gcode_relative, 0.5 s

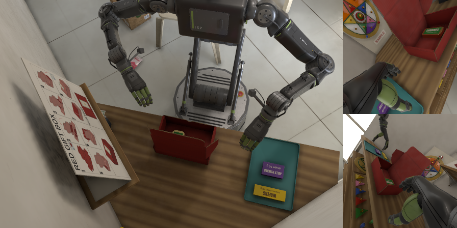R 408 -228 977, 33 24 -91, 56 73 39, 79, tips 15 0 125, 21 94 125, 4 94 126, -12 95 121, -28 95 107. L 483 262 956, 0 0 -100, -87 49 0, 84, tips 15 3 125, 21 -96 126, 4 -96 125, -13 -96 122, -27 -96 107. Base. Camera 1005 185 2315, -37 -19 -91, -25 96 -9

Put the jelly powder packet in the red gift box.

T1 G91 G1 X0.3 Y0.3 Z-0.1 A0.0 B0.0 C0.0 S79.2
T2 G91 G1 X61.6 Y85.9 Z-28.6 A-0.2 B0.0 C20.6 S83.8
